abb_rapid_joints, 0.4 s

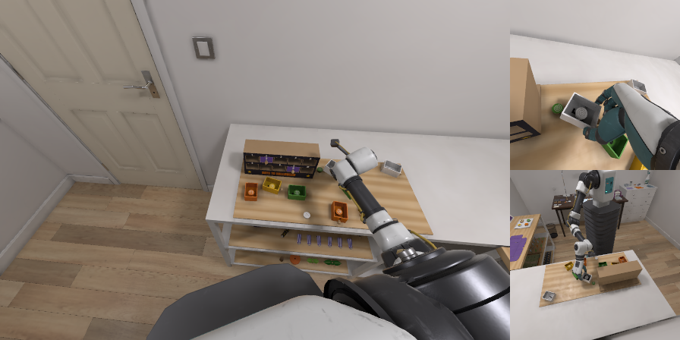R joints 3 37 84 11 -61 70, 446 -536 77, 17 14 -98, 48 -88 -4, 30, tips 15 15 124, 15 76 126, 6 44 64, -10 41 57, -22 41 52. Torso joints 449. Base. Camera 62 -30 745, 59 -19 -78, -31 -95 0
MoveAbsJ [2.6,37.2,83.9,10.6,-61.3,69.7], vmax, fine, tool0;
g_MoveTo 29.7;
Set_thumb [15.1,15.4,124.5];
Set_index [15.1,76.4,125.6];
Set_middle [6.3,43.8,64.2];
Set_ring [-9.7,40.8,57.0];
Set_little [-21.6,40.6,52.0];
Set_torso [448.7];
Set_base [0.0,0.0,0.0];

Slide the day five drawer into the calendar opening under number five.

MoveAbsJ [3.0,21.9,95.1,-13.8,-88.6,95.6], vmax, fine, tool0;
g_MoveTo 14.8;
Set_thumb [16.0,30.6,122.5];
Set_index [16.6,61.5,123.3];
Set_middle [6.3,44.8,62.5];
Set_ring [-10.7,43.4,55.6];
Set_little [-21.3,40.7,51.9];
Set_base [0.0,-0.1,0.0];
